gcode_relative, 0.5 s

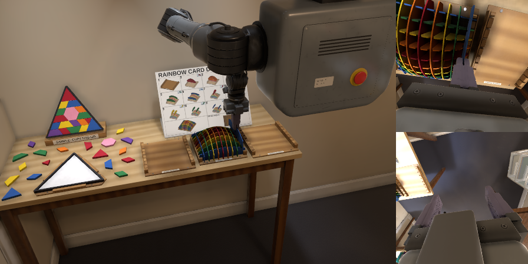R 465 -437 411, 0 0 -100, 0 -100 0, 94. L 399 94 92, -1 0 -100, -1 -100 0, 2. Base. Camera -777 505 840, 83 -18 -53, -23 -97 -4

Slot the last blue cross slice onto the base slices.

T2 G91 G1 X0.1 Y0.4 Z-14.2 A0.0 B0.0 C0.0 S0.1
